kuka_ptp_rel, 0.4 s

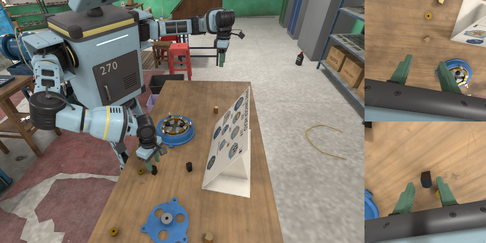R joints 90 33 -110 87 -96 65 47, 474 -190 66, 0 0 -100, 18 -98 0, 42. L joints 88 59 -65 95 87 -108 57, 460 378 319, -1 0 -100, 38 -93 0, 50. Torso joints 515. Base. Camera 971 -531 745, -53 58 -62, 77 63 -6

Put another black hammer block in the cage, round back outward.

R: PTP_REL {A1 -2.44, A2 -0.73, A3 -0.60, A4 -2.13, A5 -1.15, A6 -2.09, A7 0.11}
L: PTP_REL {A1 0.04, A2 0.05, A3 0.03, A4 0.06, A5 0.03, A6 -0.01, A7 0.02}
